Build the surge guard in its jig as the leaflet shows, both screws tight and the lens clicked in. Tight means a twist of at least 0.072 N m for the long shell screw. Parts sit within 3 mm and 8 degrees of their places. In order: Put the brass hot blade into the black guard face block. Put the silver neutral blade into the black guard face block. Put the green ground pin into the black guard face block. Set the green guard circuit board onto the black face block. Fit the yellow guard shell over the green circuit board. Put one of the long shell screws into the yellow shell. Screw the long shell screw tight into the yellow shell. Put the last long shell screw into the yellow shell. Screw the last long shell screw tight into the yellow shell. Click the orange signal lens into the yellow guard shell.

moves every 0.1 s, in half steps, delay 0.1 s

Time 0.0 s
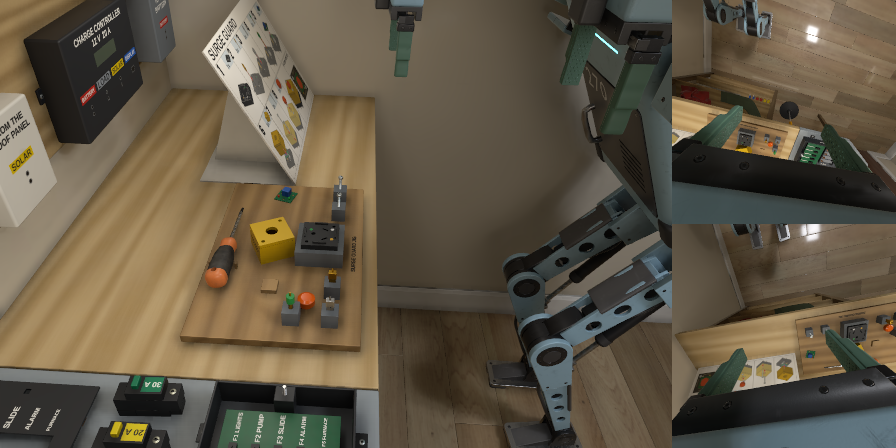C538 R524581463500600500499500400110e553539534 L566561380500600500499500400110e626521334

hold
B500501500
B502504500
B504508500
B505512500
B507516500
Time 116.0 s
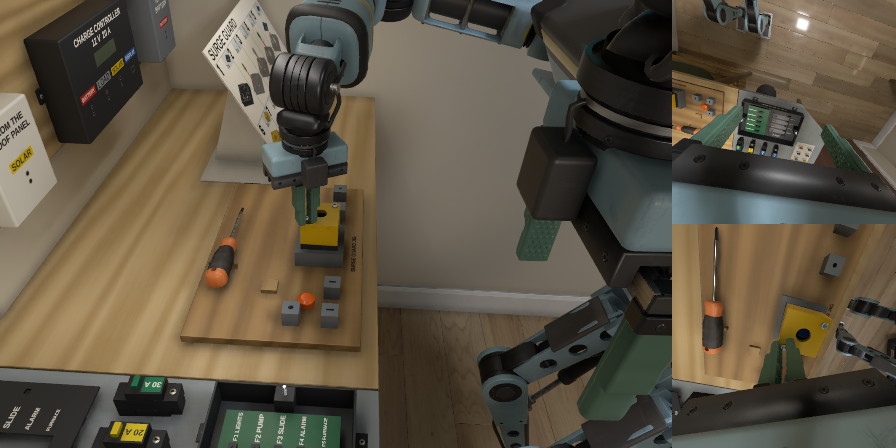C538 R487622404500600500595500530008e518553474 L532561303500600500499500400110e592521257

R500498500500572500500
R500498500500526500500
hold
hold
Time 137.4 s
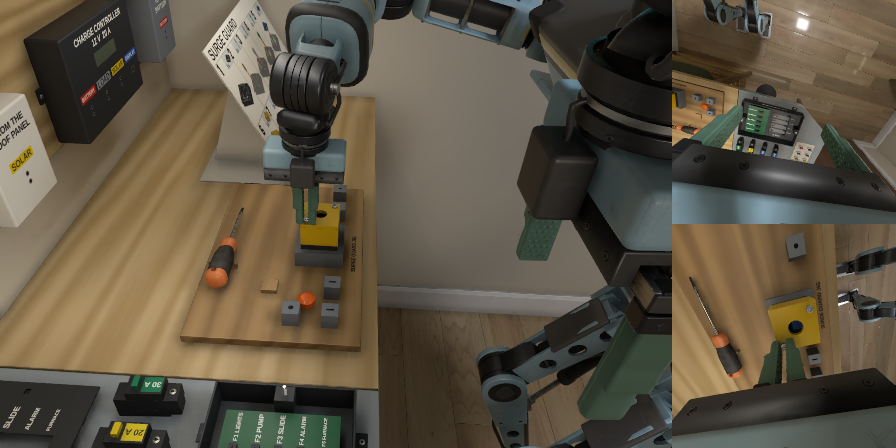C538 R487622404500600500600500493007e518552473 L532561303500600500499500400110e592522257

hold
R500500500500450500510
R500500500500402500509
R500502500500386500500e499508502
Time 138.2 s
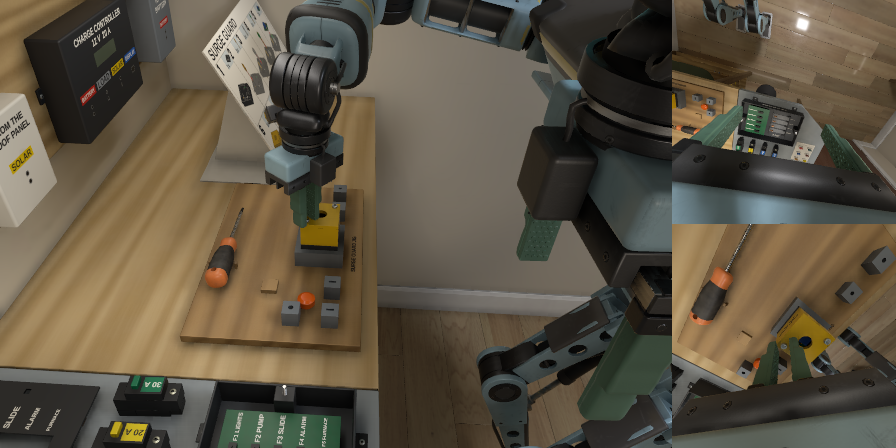C538 R487622405500600500558500581016e518555474 L532561303500600500499500400110e592522257

R500500500500394500500
R500500500500434500500e500500500
R500500500500476500500
hold
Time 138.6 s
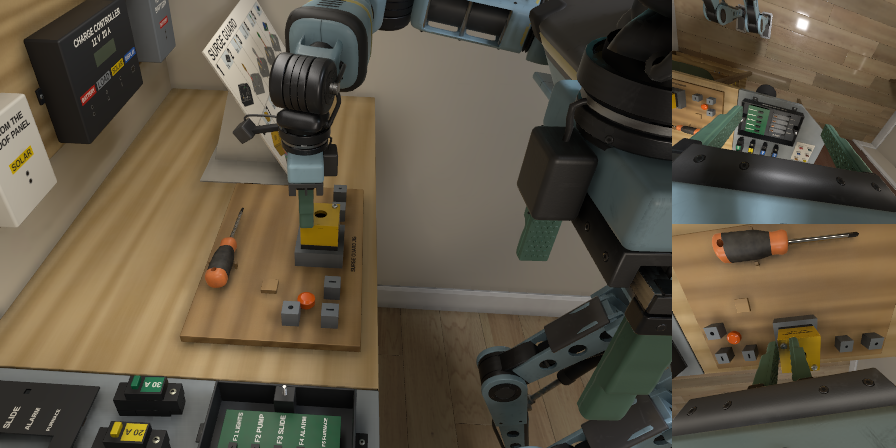C538 R487622405500600500491500600016e518557475 L532561303500600500499500400110e592521257

hold
R500500500500550500484
R500500500500598500500
R500500500500614500500
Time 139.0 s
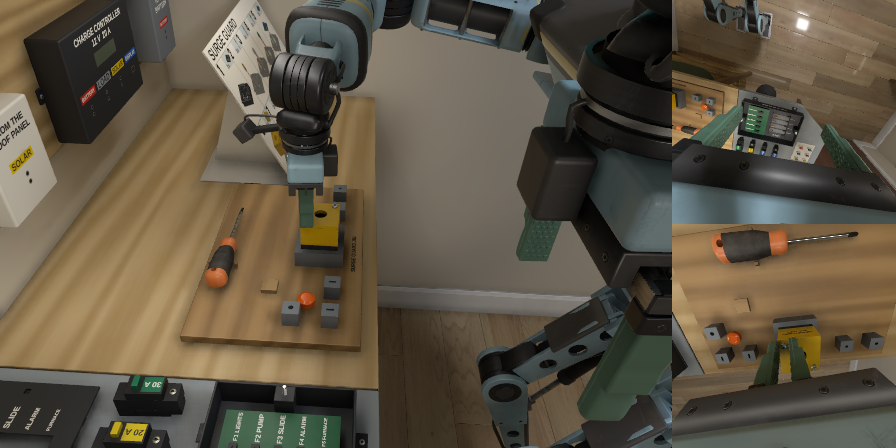C538 R487622404500600500504500600009e518556475 L532561303500600500499500400110e592521257

R500500500500614500500e500488496
R500500500500614500500
R500500500502616501500
R500500500502616501500
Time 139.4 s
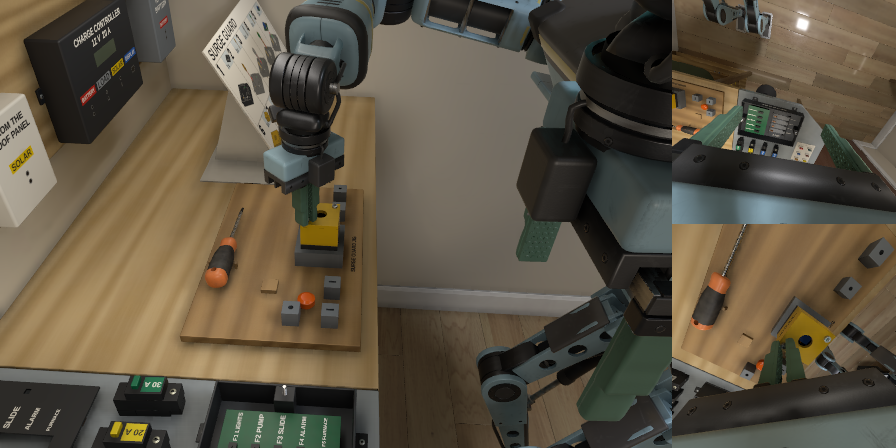C538 R487622404500600499579500561007e518554474 L532561303500600500499500400110e592522257

R500500500500606500500e502486496
R500500500500566500500
R500500500500524500500
hold
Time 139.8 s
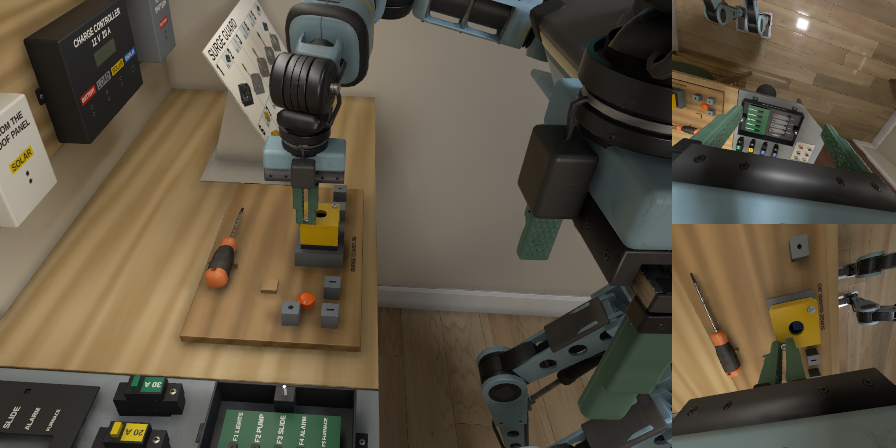C538 R487622404499600500600501494007e518552473 L532561303500600500499500400110e592521257

hold
R500500500500450500510
R500500500500402500509
R500500500500388500500
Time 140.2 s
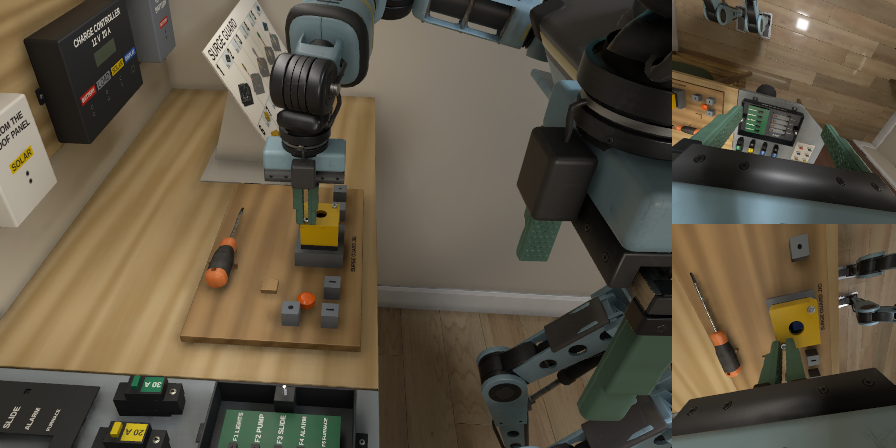C538 R487622404500600500600500507007e518552473 L532561303500600500499500400110e592521257

R500500500500386500500
R500500500500384500500e499508502
R500500500500384500500
R500500500500386500500
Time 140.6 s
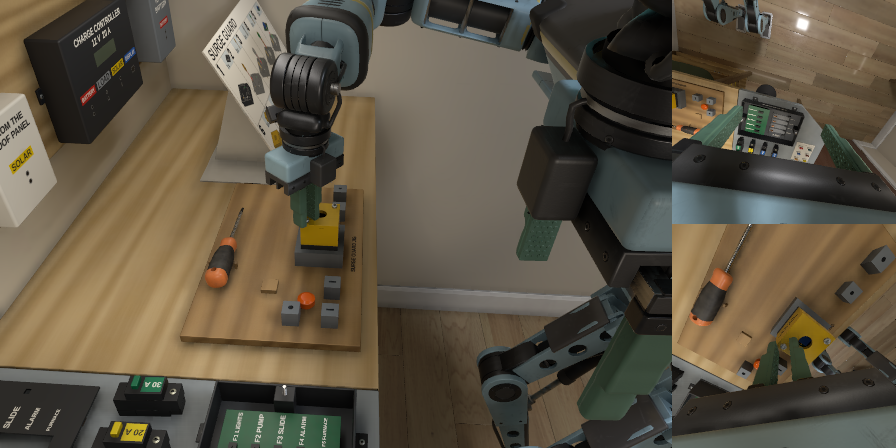C538 R487622404500600500559500581016e518555474 L532561303500600500499500400110e592521257

R500500500500394500500
R500500500500434500500
R500500500500476500500
hold
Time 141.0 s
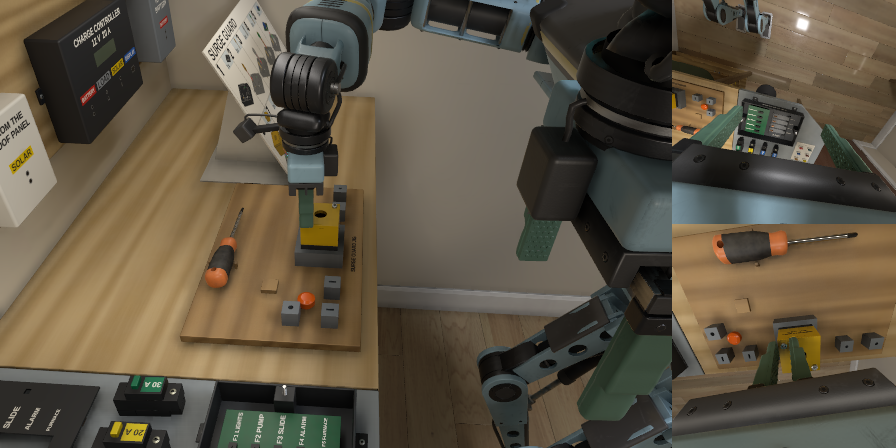C538 R487622405500600500491500600016e518557475 L532561303500600500499500400110e592521257

hold
R500500500500550500484e500490496
R500500500500598500500
R500500500500614500500
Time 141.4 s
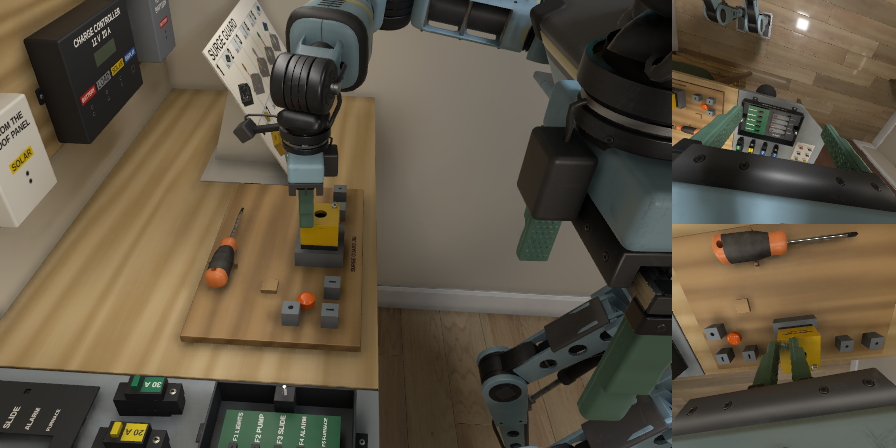C538 R487622404500600500504500600015e518556475 L532561303500600500499500400110e592521257

R500500500500614500500
R500500500500614500500e500484496
R500500500500614500500
R500500500500614500500
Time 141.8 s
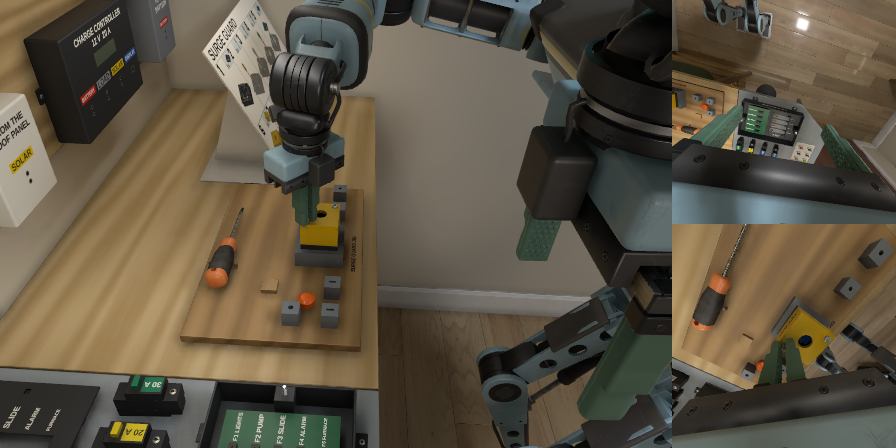C538 R487622405500600500579500561007e518554474 L532561303500600500499500400110e592522257

R500500500500606500500
R500500500500568500500
hold
hold
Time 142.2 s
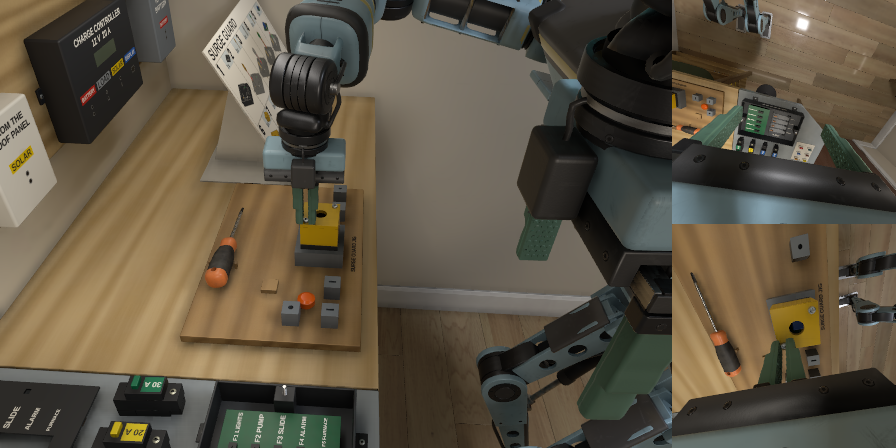C538 R487622404500600500600500494007e518552473 L532561303500600500499500400110e592522257

hold
R500500500500500500533
hold
hold
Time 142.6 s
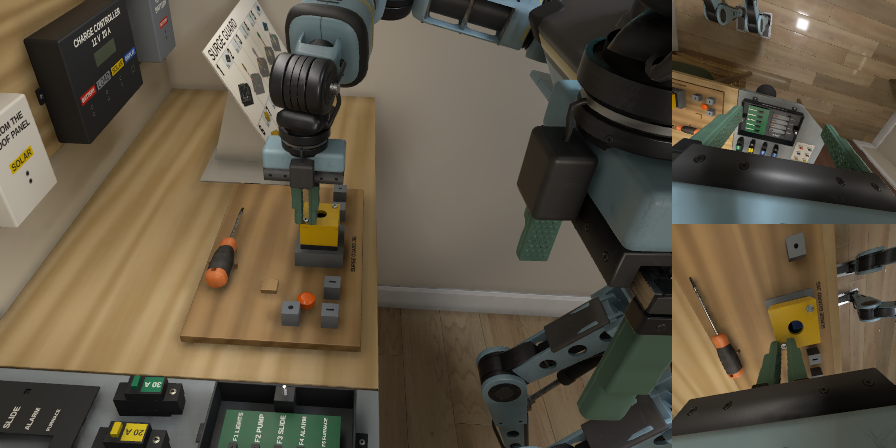C538 R487622404500600500600500493017e518552473 L532561303500600500499500400110e592522257

hold
hold
hold
R500490500
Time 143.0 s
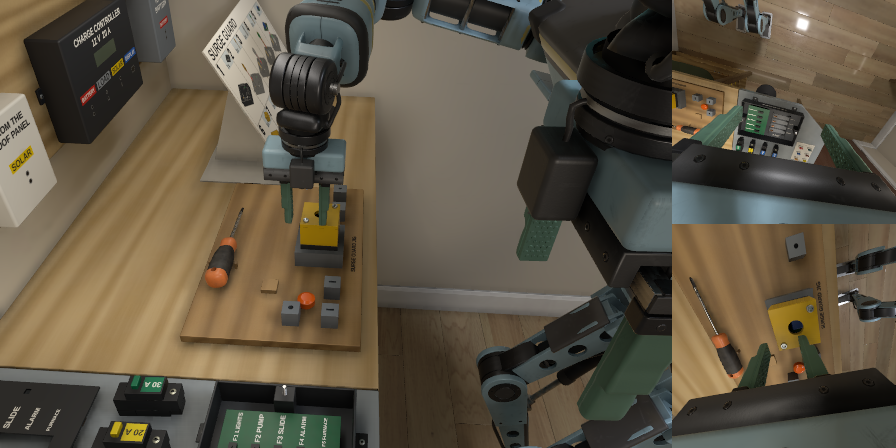C538 R487622404500600500600500493040e518552473 L532561303500600500499500400110e592522257

R500472500
R502462505500486500500
R504466515500462500500
R507478523500440500500
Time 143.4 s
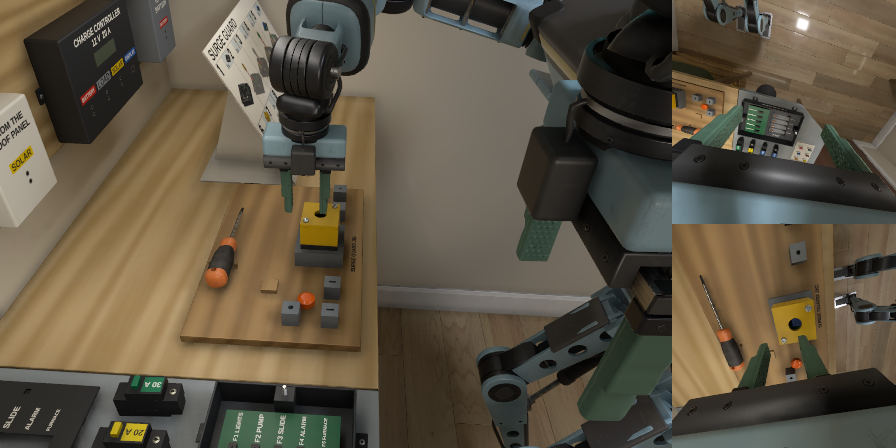C538 R487616405499600500600501501040e519550474 L532561303500600500499500400110e592522257

R506486525500424500500e508498526
R508490526500416500500e510496526
R508490526500412500500
R508494526501412498500
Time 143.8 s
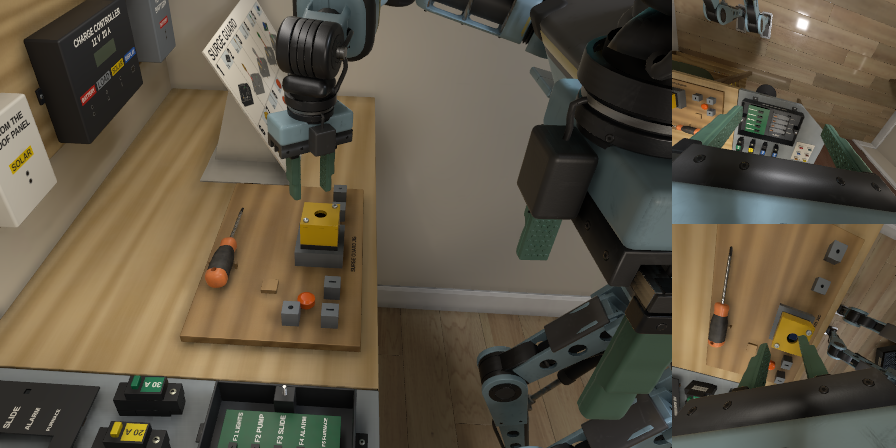C538 R489613411499600500582501557040e521549480 L532561303500600500499500400110e592521257

R506492527501412498500
R507494527500412500500
R508494526500412500500
R508492526500412500500
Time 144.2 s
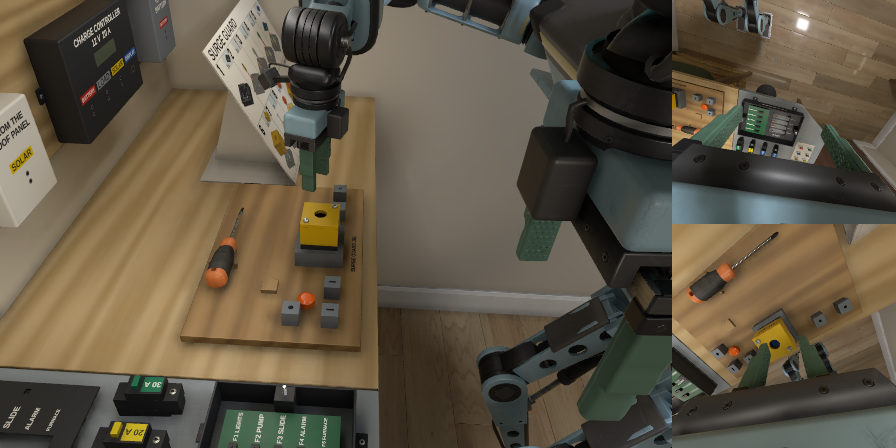C538 R490611417500600500529501596040e523551486 L532561303500600500499500400110e592521257

R508494526500412500500e514502528
R507496527500412500500e513502525
R507496527500414500500e513506525
R507494527500414500500e512508523
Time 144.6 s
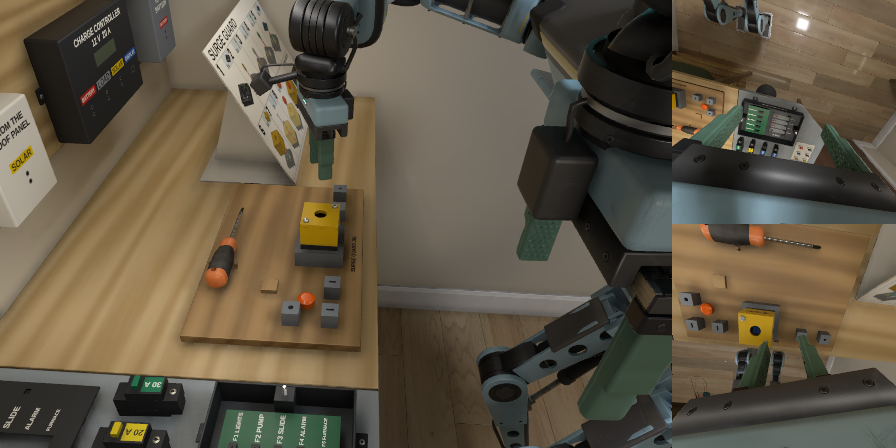C538 R492610423499600500463500593040e525552492 L532561303500600500499500400110e592521257

R509494528501412498500e513504524
R508494530500412500500
R508496530500412500500
R508496530500412500500
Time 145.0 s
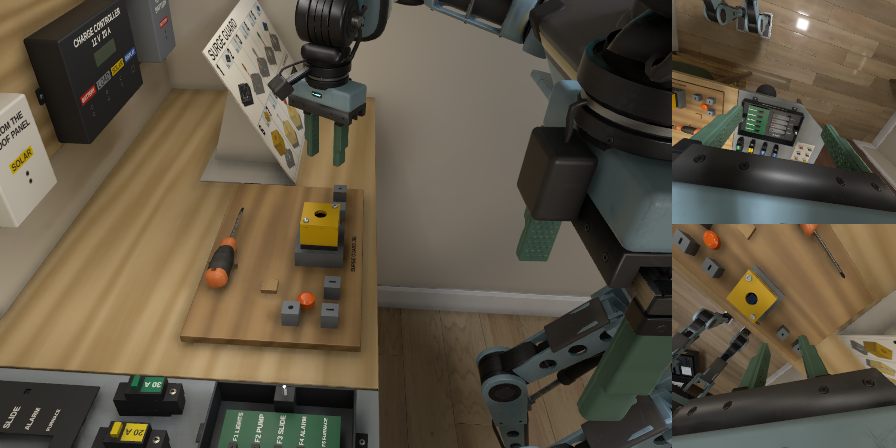C538 R494608429500600500413500550040e529553498 L532561303500600500499500400110e592522257

R508496530500412500500
R508496530500412500500e517504525
R510496531501412498500e518500523
R509496533500412500500e520502524
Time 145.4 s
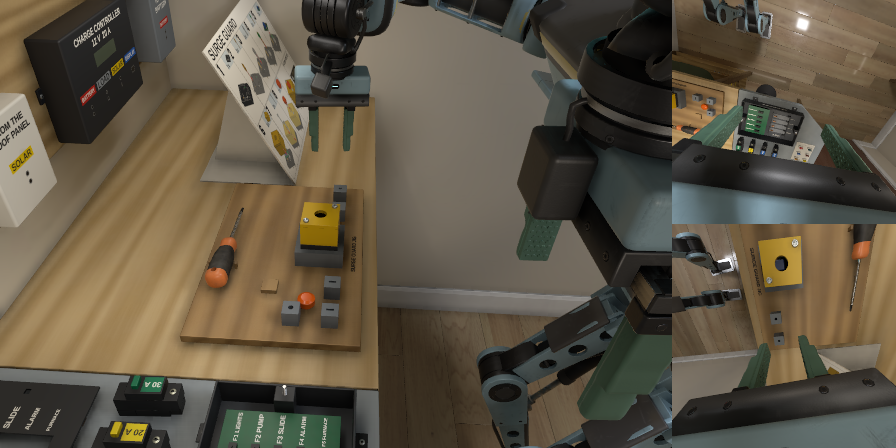C538 R496607436500600500401499485040e532555503 L532561303500600500499500400110e592521257

R510496535500412500500
R511494538500414500500
R511494538500414500500
R512496543500412500500
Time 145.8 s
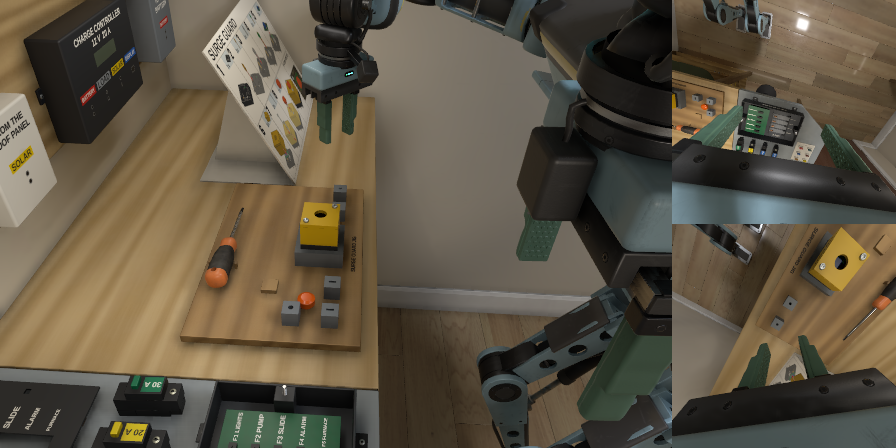C538 R498606444499600500432499427040e537557510 L532561303500600500499500400110e592521257

R513496550502412501500e533504530
R514496552503424499500e537498534
R515494550501446498500
R512496541500468500500
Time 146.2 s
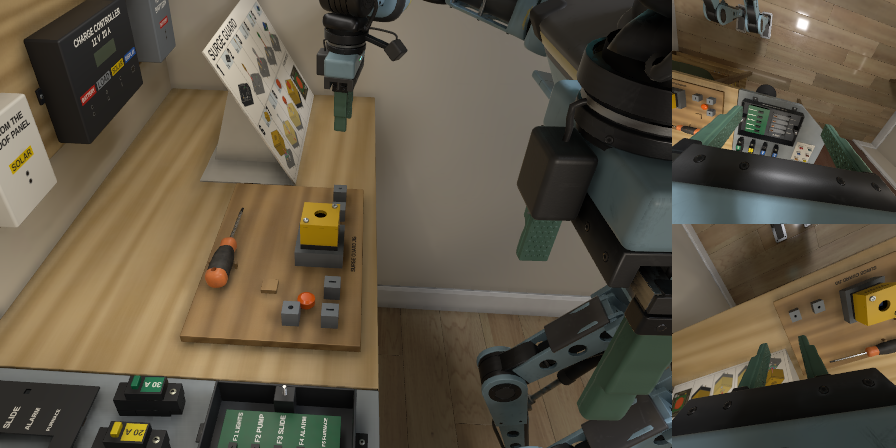C538 R501605455500600500485500401040e545558517 L532561303500600500499500400110e592521257

R508498526
R505500513
hold
hold
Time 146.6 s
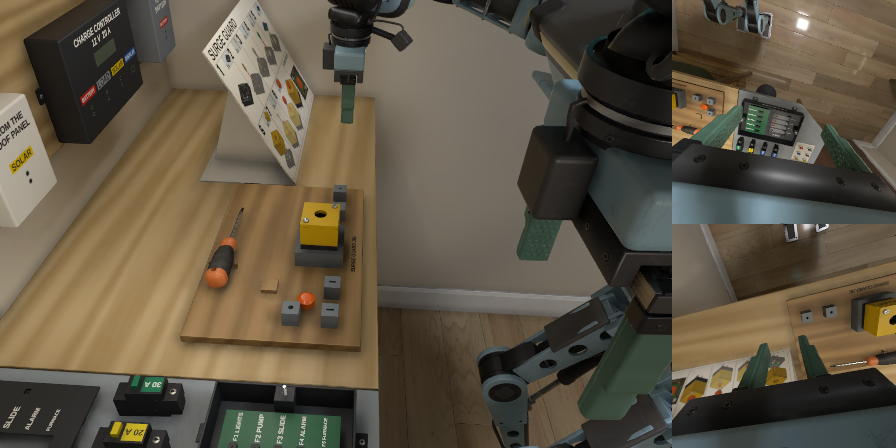C538 R503605460499600500494500400040e550559521 L532561303500600500499500400110e592522257

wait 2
L499500497502498501500
L494500495505494502500
L491502491509490504500
L487502485512486503500
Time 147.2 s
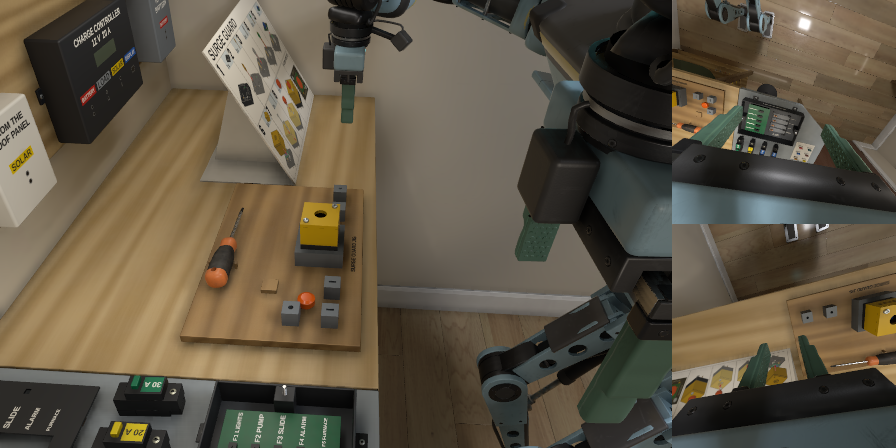C538 R503605460499600500494500400040e550559521 L531561302499600502501502400110e592523256

L484504482515482505500
L479506479520480505500e509534480
L476508476522476505500e509538480
L473510472524472504500e508548477
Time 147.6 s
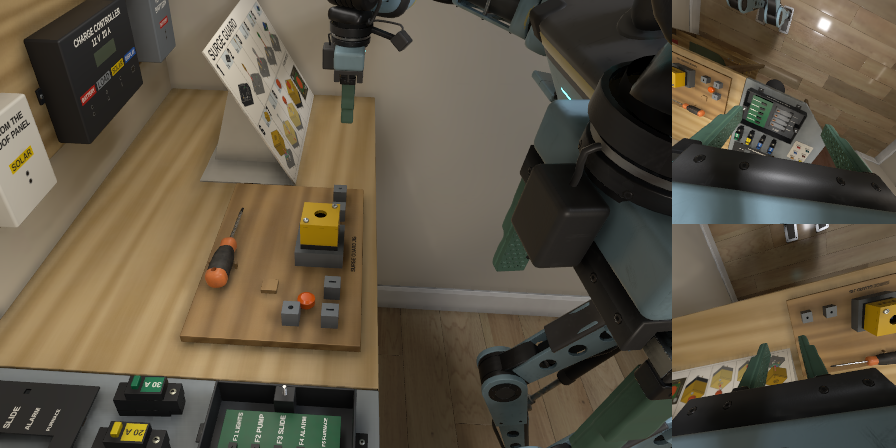C538 R503605460499600500494500400040e550559521 L527562299495599514514515402110e594529252

L469514471529470504500e504558476
L464520468531470503500e500564476
L459524470534468502500e495570478
L455530473536466499500e487576481
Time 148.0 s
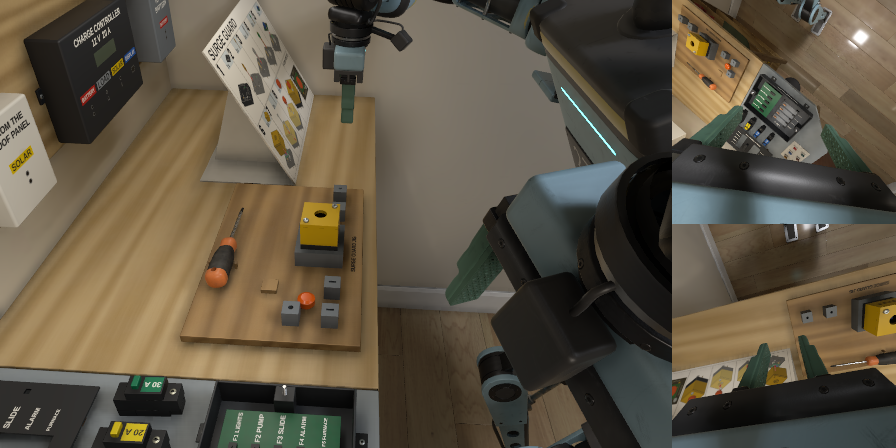C538 R503605460499600500494500400040e550559521 L521564292486593533534536413110e595542247

L450538475537466495500e483582484
L446544480538468493500e479584488
L441550491539468491500e468586494
L434556501539470487500e461586500
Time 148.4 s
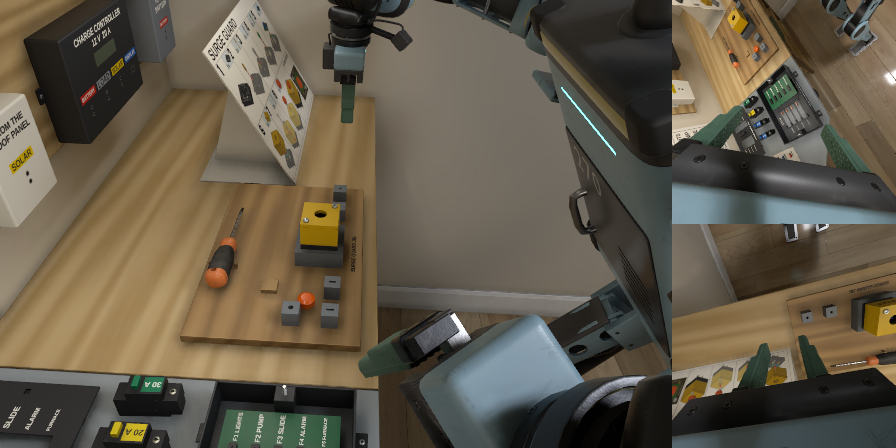C538 R503605460499600500494500400040e550559521 L510572286478581554555556438110e591559243

L429560512540472485500e450584508
L424560527539476482500e447582515
L425566541536480479500e436578524
L422564557532482477500e431568530
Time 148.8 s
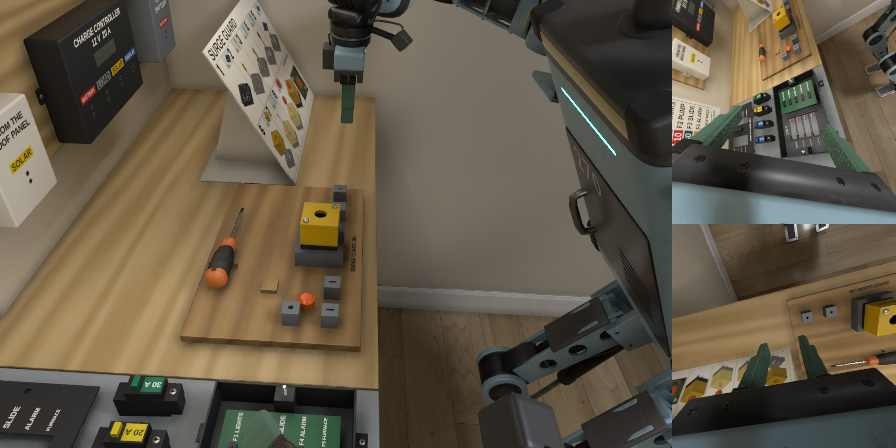C538 R503605460499600500494500400040e550559521 L494585289473564572572562471110e580579245

L421562574531484475500e427564540
L425558589528488473500e422556546
L428552601523492473500e419544553
L432542612521496472500e416534559
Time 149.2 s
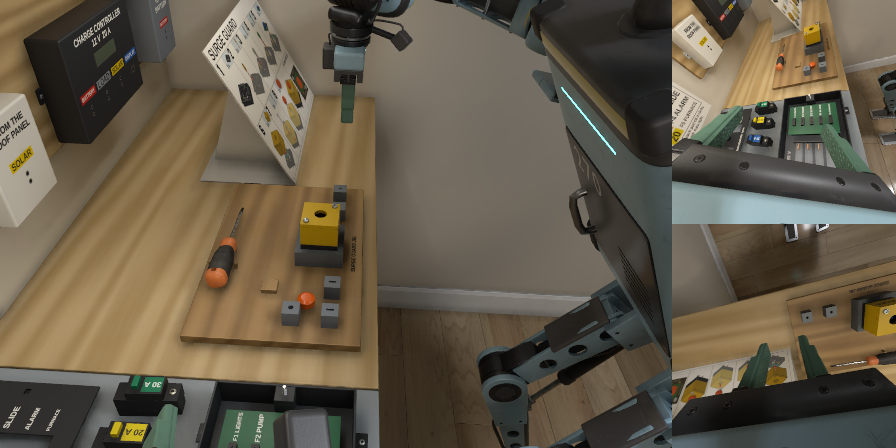C538 R503605460499600500494500400040e550559521 L477599304476551583586551494110e564593254

L439532621517498472500e417522563
L448526626511500472500e419512569
L454518626507502475500e422502570
L462514628504504477500e428494573
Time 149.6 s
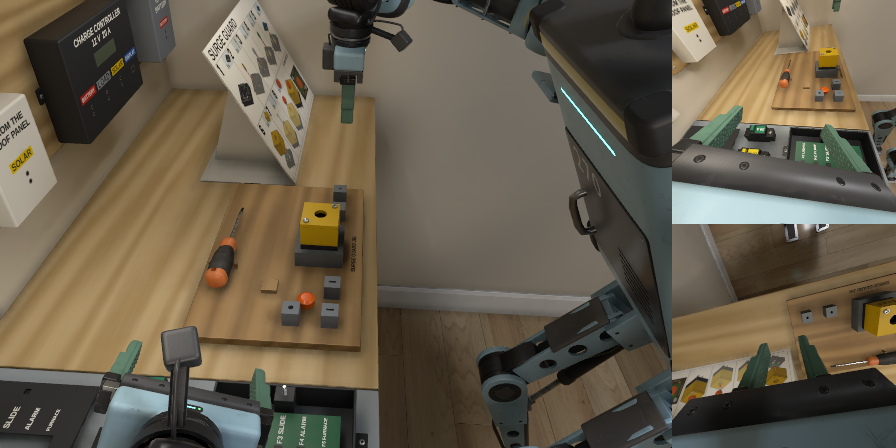C538 R503605460499600500494500400040e550559521 L463607331486544589595531500110e545598268

L469510627498504479500e434486573
L476504621495502482500e442480570
L483506611492502483500e448478566
L487502602491502485500e455474565
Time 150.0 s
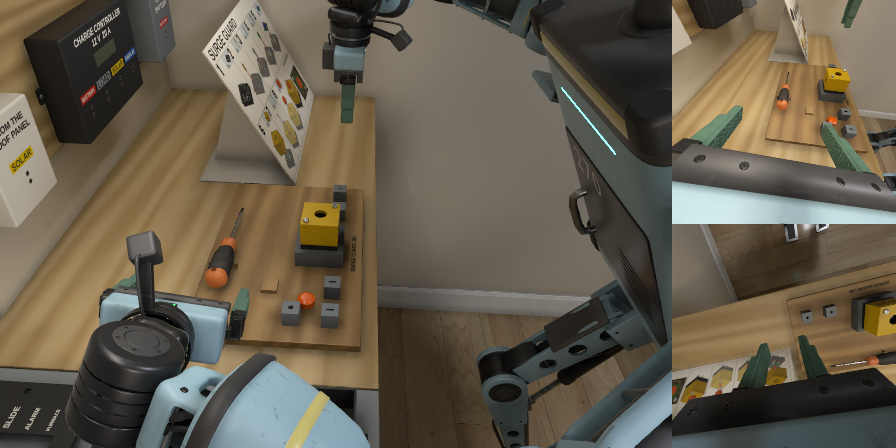C538 R503605460499600500494500400040e550559521 L455609359496545589599514497110e530596285

L491500593490502489500e461472561
L494498585491502491500e469472558
L497500575490500493500e474474552
L498498563489500495500e479474546
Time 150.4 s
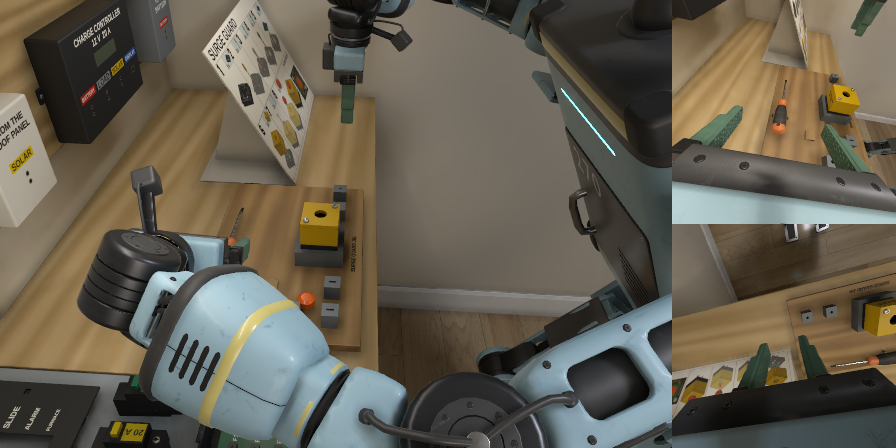C538 R503605460499600500494500400040e550559521 L453609380503551586600504494110e521590299

L498498552491500496500e485478539
L499496541492500499500e488482532
L500498533494500499500e490484526
L500500524496498500500
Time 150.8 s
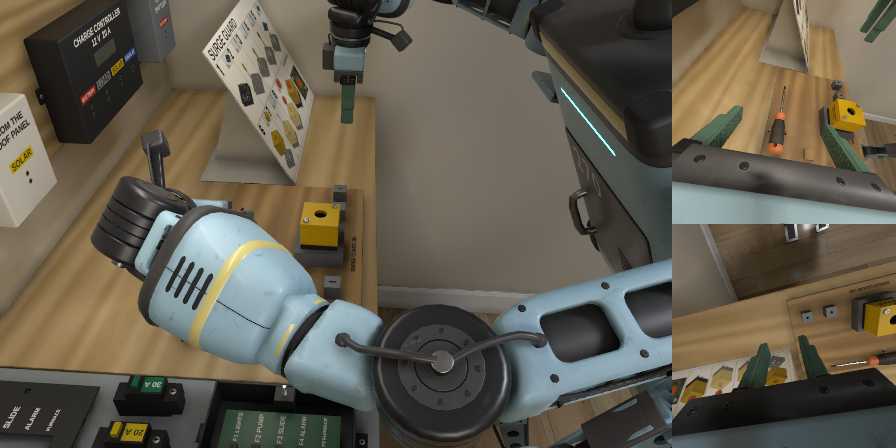C538 R503605460499600500494500400040e550559521 L453609392505557582600501494110e517585308

L501500513
L502500505498500499500
hold
hold
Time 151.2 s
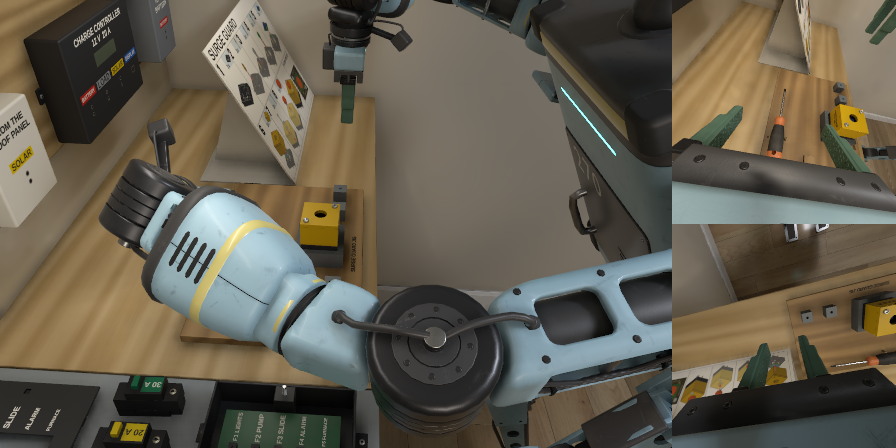C538 R503605460499600500494500400040e550559521 L453609396504559580600500495110e516583311

hold
L500510500500500500460
L500522500500500500460
L501536498500500500460
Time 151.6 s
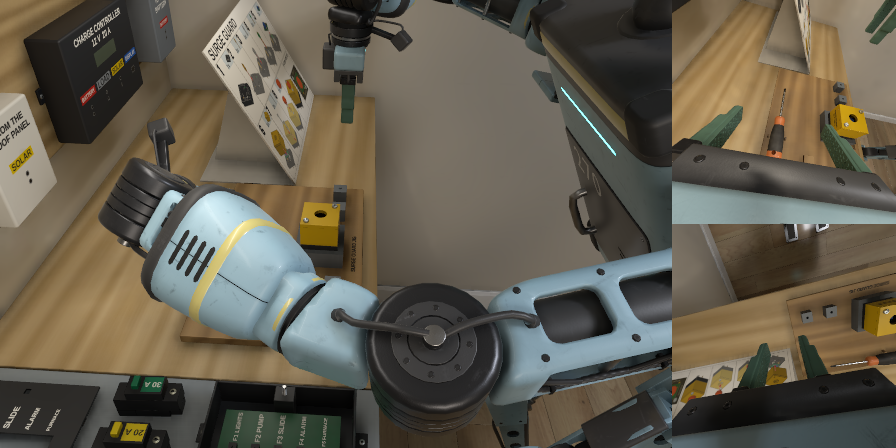C538 R503605460499600500494500400040e550559521 L453610396504559580600500495106e516583311

L503546499502500501460
L502558501502500501473
L500562500
L500554500
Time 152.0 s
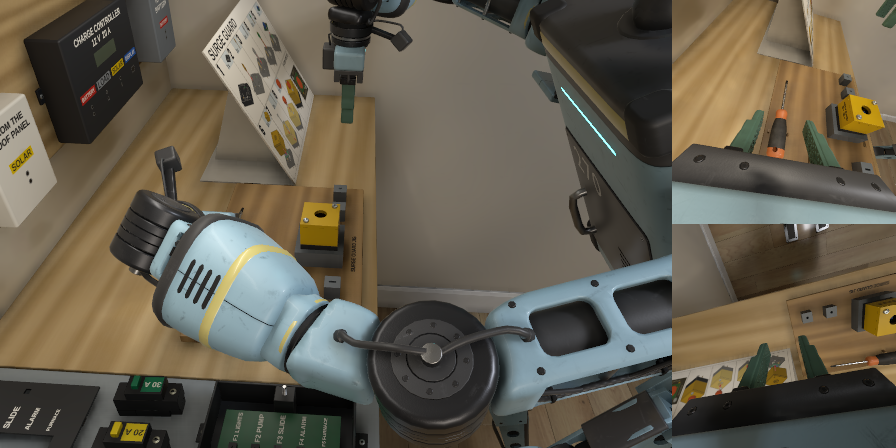C538 R503605460499600500494500400040e550559521 L453620396504559581600500495050e517589312

L502540501
L502528501
L500522500
L500514500
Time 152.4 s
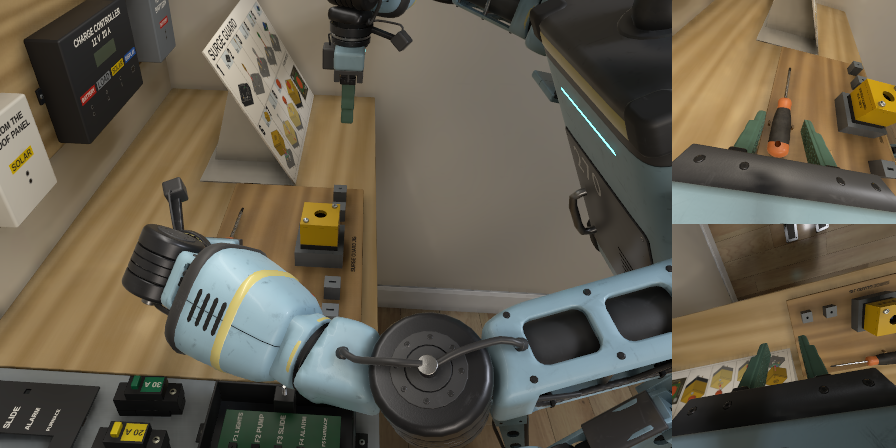C538 R503605460499600500494500400040e550559521 L453629396504559581600500495050e518594313

L500508500
L500504500
hold
hold
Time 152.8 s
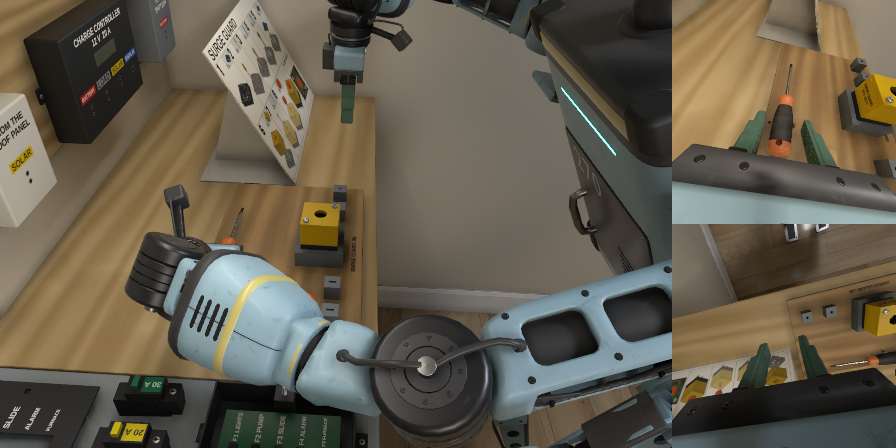C538 R503605460499600500494500400040e550559521 L453631396504559581600500495050e518595314

hold
hold
L501514503501500498500
L501528507
L503532508499500497500e501506513
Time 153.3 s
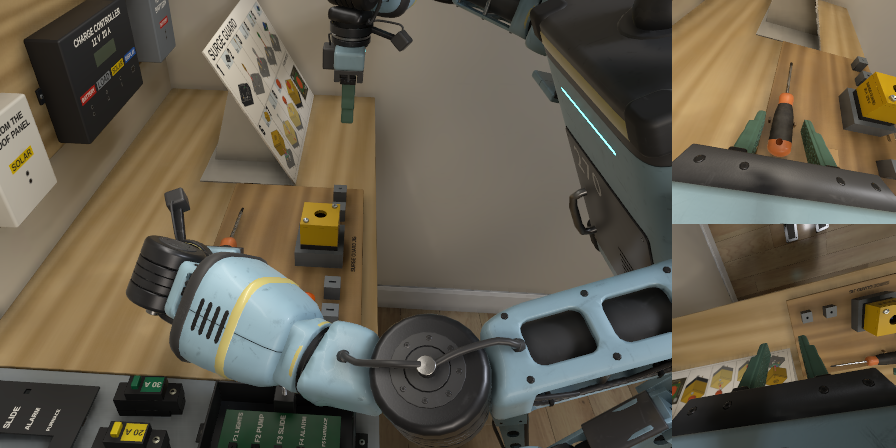C538 R503605460499600500494500400040e550559521 L454634396505559581600500495050e518595315

L501524503
L500514500500500500500
hold
hold
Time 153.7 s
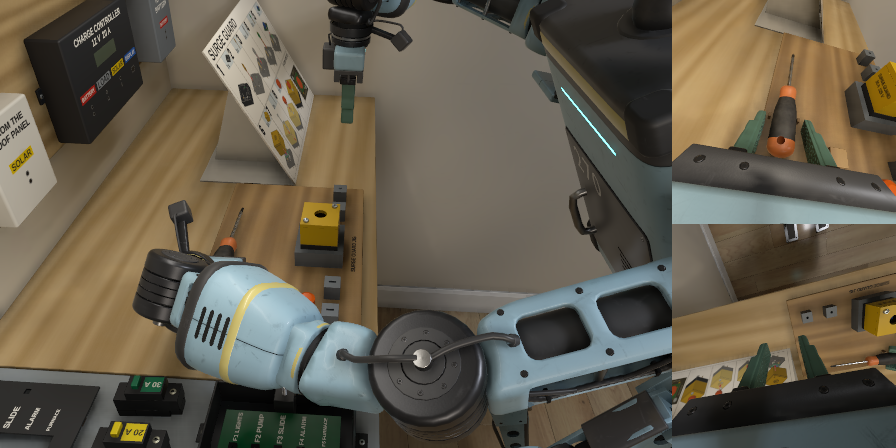C538 R503605460499600500494500400040e550559521 L454638397505559581600499495050e519597317

L500500500500500500460
L500500500500500500460
L500500500500500500460
L500500500500500500467
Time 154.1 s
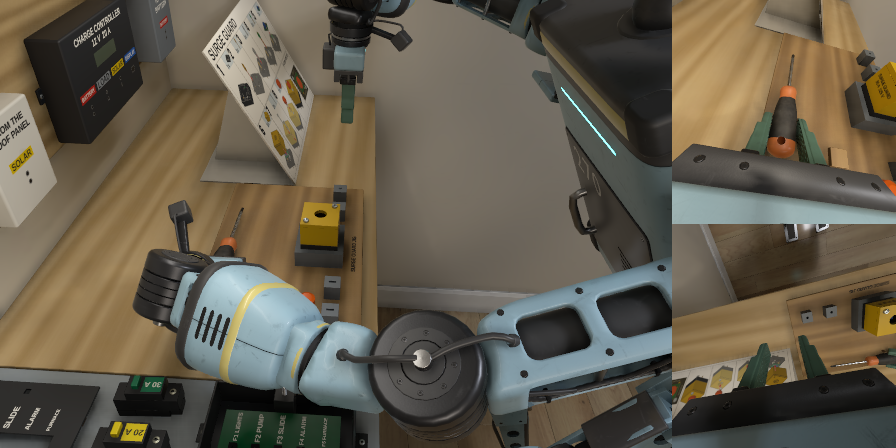C538 R503605460499600500494500400040e550559521 L454638397505559581600499495033e519597317

L500496500
L500478500
L500456500
L506442507498506505500
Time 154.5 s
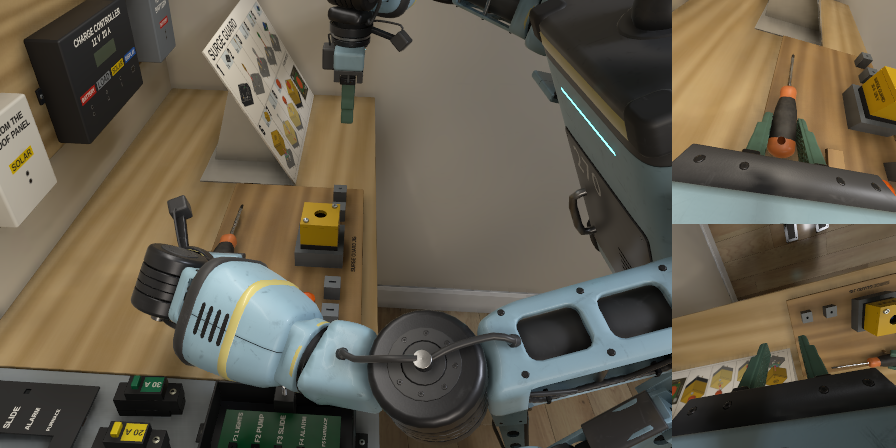C538 R503605460499600500494500400040e550559521 L454635397505559581600499495032e519596316

L514436517494516513500
L523428526489526519500
L529424533484532526500e483440512
L534424533480534530500
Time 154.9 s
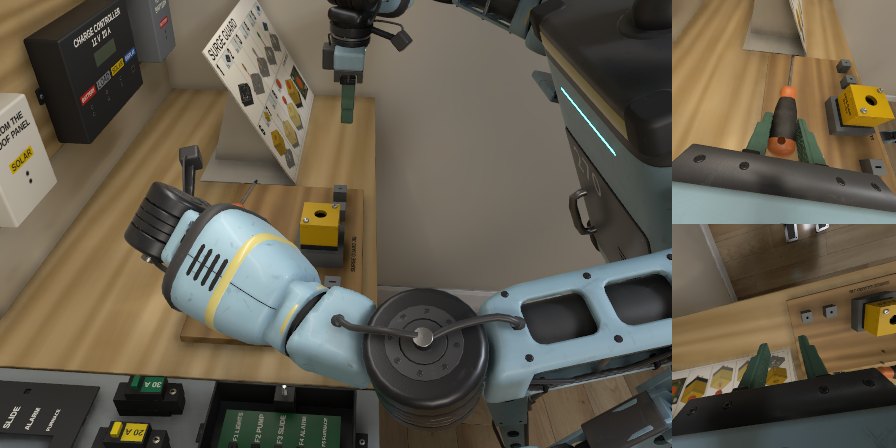C538 R503605460499600500494500400040e550559521 L458620401509565576598510480032e516589315

L538428528479536532500
L538434524479536532500
L537438519477536531500
L536444516474534532500
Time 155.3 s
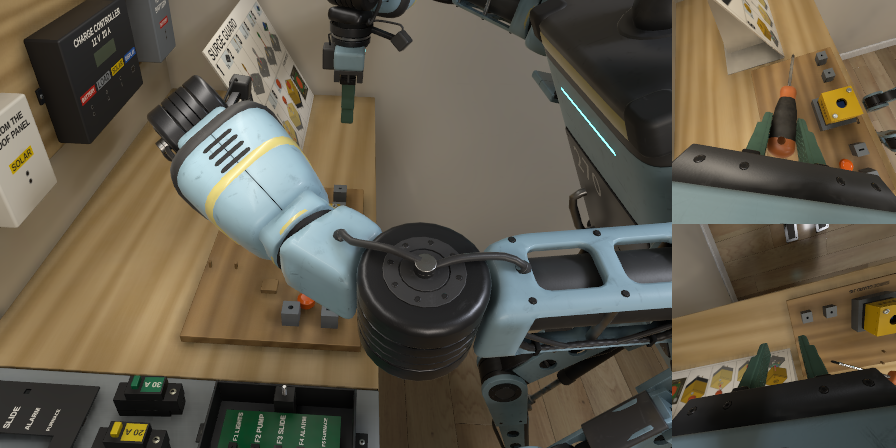C538 R503605460499600500494500400040e550559521 L466605407509579561583527452032e514575319

L536446512474534532500
L534450507474532532500e503436512
L531454503474530534500
L529456500471530535500
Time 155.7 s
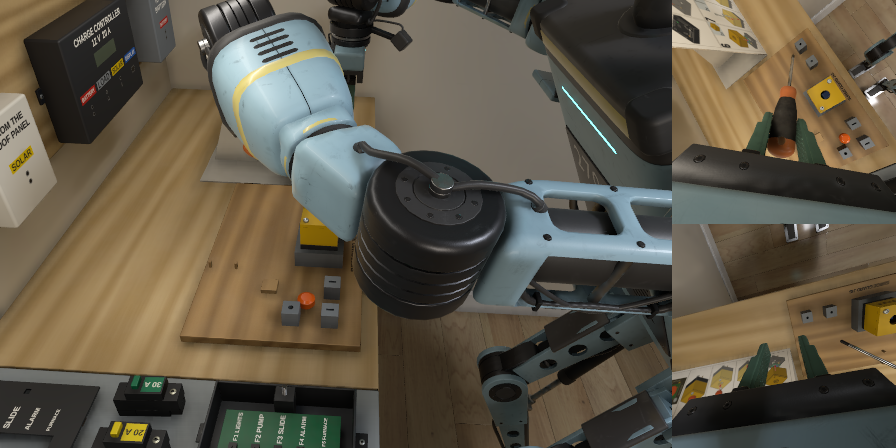C538 R503605460499600500494500400040e550558521 L474593410500591542560533427032e513561323

L528460497470528533500
L527458494471528535500
L526460492471526535500
L524462491469524534500
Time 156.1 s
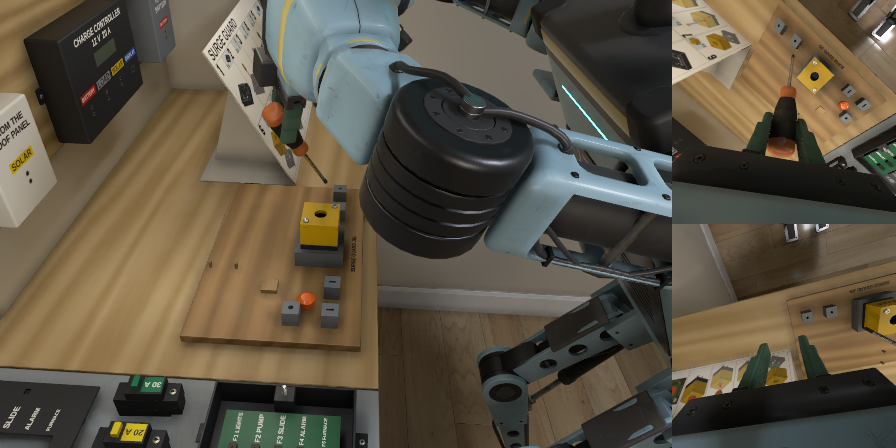C538 R503605460499600500494500400040e550558521 L480584409481596522533527410032e515549325

L520464489468524536500
L521468488468524536500e519446511
L520472485469520534500
L515488487474516528500
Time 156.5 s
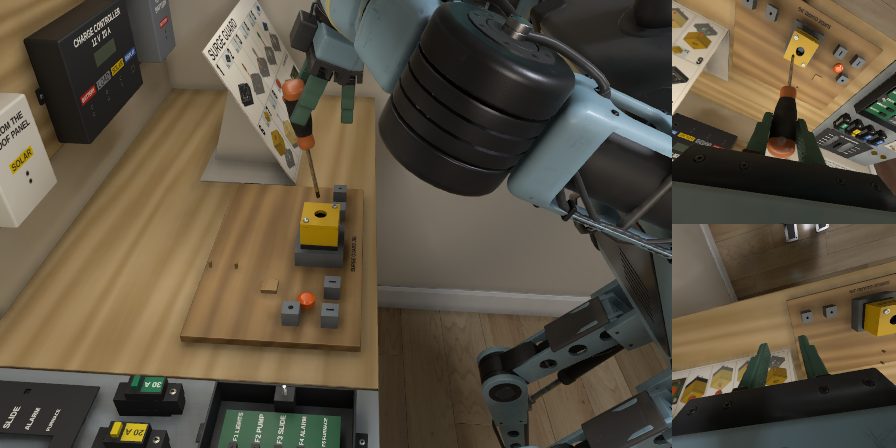C538 R503605460499600500494500400040e550559521 L485577406457590504511510401032e518537328

L510506493483510519500
L503518497491504509500
L503520499
L502514501
